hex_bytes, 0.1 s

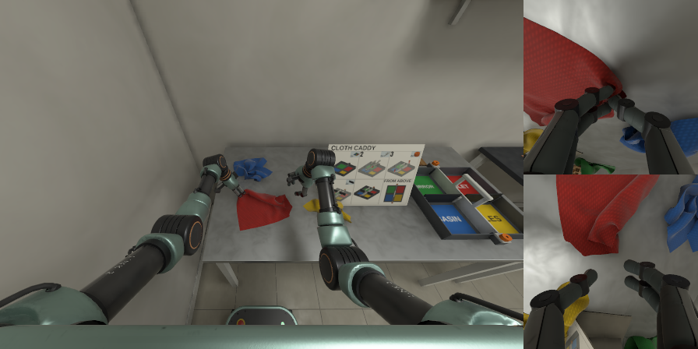R 146 627 470, -21 95 21, -39 -28 88, 34, tips 0 -26 146, 12 25 147, -12 25 147. L -105 711 505, 34 94 8, -55 13 82, 0, tips 0 5 145, 12 -5 148, -12 -6 145. Base. Head 0 49. Camera 1551, 0 75 66, 100 0 0

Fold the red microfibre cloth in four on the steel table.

83080884986F7E489DC4C8007D281980082180C80081680D800800800800800800FFF800800800800800800800800800800800800800800
